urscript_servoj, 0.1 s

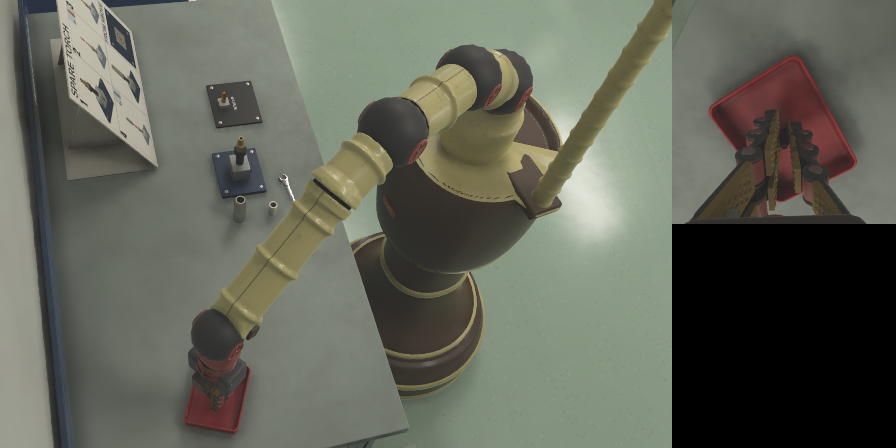R joints -23 52 18 53 0 57 -5, 743 305 37, -1 0 -100, 47 -88 0, 8. Torso joints 251. Base. Camera 932 759 1432, -33 -43 -84, -90 42 14
servoj([-0.4032, 0.9030, 0.3139, 0.9239, 0.0005, 1.0027, -0.0890])
rq_move(239)
set_torso([0.251])
set_base([0.000, 0.000, 0.0000])

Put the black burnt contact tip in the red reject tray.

servoj([-0.4034, 0.8995, 0.3164, 0.9276, 0.0004, 0.9977, -0.0891])
rq_move(204)
